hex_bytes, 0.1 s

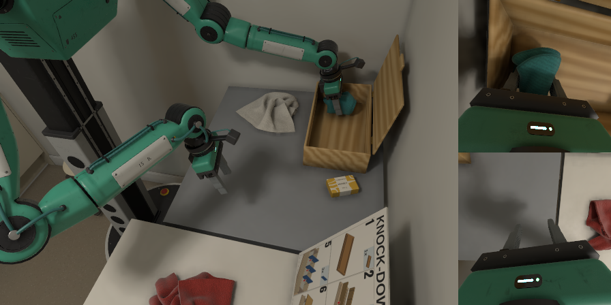R -97 654 521, 29 95 -8, -11 -5 -99, 56. L 294 763 900, 29 95 -9, -29 0 -96, 56. Camera 1616, -9 72 68, 99 13 0

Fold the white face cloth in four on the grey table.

8008008008008008007E18398027478008008007D9
